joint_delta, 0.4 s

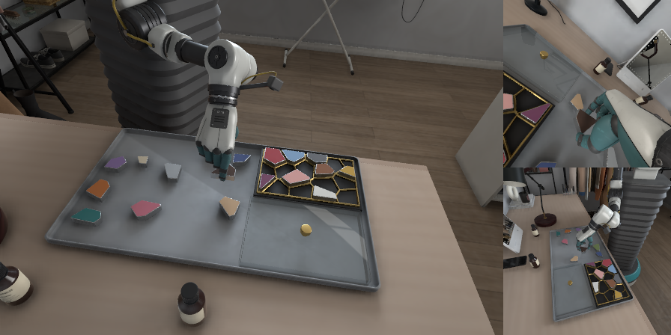R joints 14 -3 79 -36 -76 66, 483 -301 69, -1 0 -100, 47 -88 -1, 24, tips 15 20 124, 15 73 125, 7 45 62, -10 43 56, -22 42 51. Torso joints 429. Base. Camera 787 -681 544, -38 61 -70, 82 57 5

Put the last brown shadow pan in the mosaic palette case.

R643454270435548587485t501511498i501488498m500500500r500500500l501500500
